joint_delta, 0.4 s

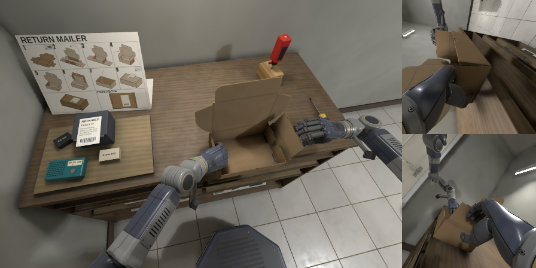R joints 65 46 -79 60 138 -90 -103, 453 -186 920, 6 81 -58, 5 58 81, 41, tips 15 19 124, 21 75 125, 4 75 125, -12 76 122, -28 78 109. L joints 67 55 -109 98 82 -26 -86, 491 103 847, 64 -12 -76, 7 99 -10, 11, tips 15 -34 124, 21 -59 125, 5 -59 125, -13 -57 122, -27 -59 109. Torso joints 595. Base. Camera 239 217 1473, 48 -12 -87, -20 -98 2

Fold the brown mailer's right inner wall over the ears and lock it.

R474474481549472581511501t500500500i500501500m500500500r500500500l500500500 L500499500499501501499499t500499500i500500500m500500500r500501499l500500500 B500500500
